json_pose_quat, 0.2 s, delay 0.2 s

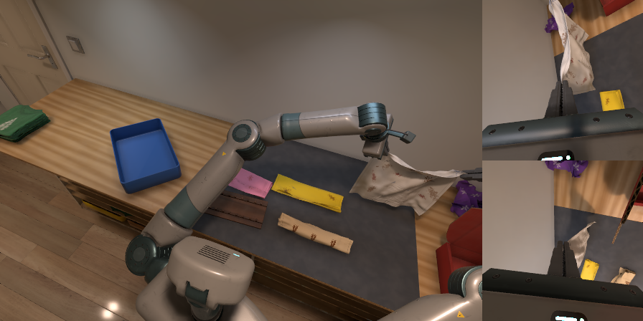R 817 -410 1216, 46 38 -80, -84 -11 -53, 3. L 761 -169 1216, 59 -29 -75, -81 -19 -56, 3. Base. Camera -25 -127 1820, 55 38 -74, 60 -80 3
{"right": {"position": [0.817, -0.410, 1.216], "rotation": [0.307, -0.743, 0.591, -0.066], "gripper": 0.003}, "left": {"position": [0.761, -0.169, 1.216], "rotation": [0.097, -0.692, 0.630, -0.339], "gripper": 0.003}, "base": [0.000, 0.000, 0.000]}

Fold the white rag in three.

{"right": {"position": [0.826, -0.409, 1.208], "rotation": [0.322, -0.743, 0.581, -0.079], "gripper": 0.005}, "left": {"position": [0.770, -0.167, 1.212], "rotation": [0.109, -0.686, 0.629, -0.350], "gripper": 0.005}}
